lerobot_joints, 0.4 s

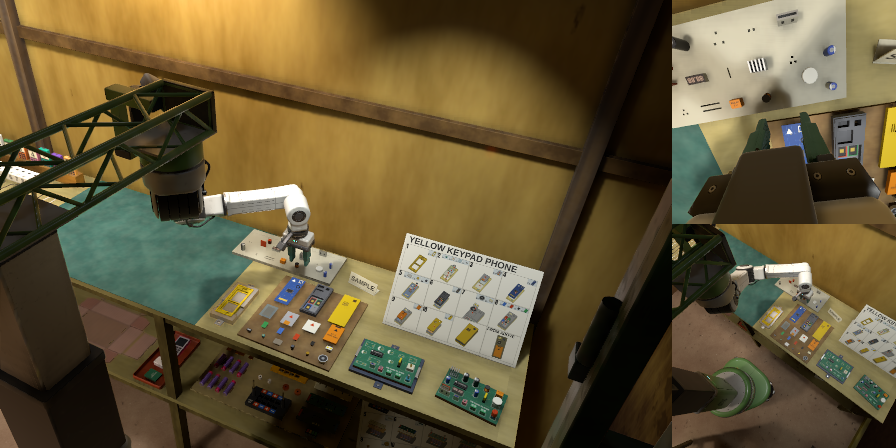R joints -44 52 91 97 -46 -89 -54, 776 -102 932, 14 0 -99, 4 -100 0, 44. Torso joints 591. Base. Camera -507 -770 2084, 76 32 -57, 43 -90 7
{"j1.pos": -44.1, "j2.pos": 52.1, "j3.pos": 90.5, "j4.pos": 96.6, "j5.pos": -46.0, "j6.pos": -88.9, "j7.pos": -53.5, "grip.pos": 47, "t1.pos": 590.9, "forward.pos": 0.0, "left.pos": 0.0, "turn_left.pos": 0.0}

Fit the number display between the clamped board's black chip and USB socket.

{"j1.pos": -50.2, "j2.pos": 55.6, "j3.pos": 88.7, "j4.pos": 87.1, "j5.pos": -50.6, "j6.pos": -83.4, "j7.pos": -39.4, "grip.pos": 47, "t1.pos": 591.3, "forward.pos": 0.0, "left.pos": 0.1, "turn_left.pos": 0.0}
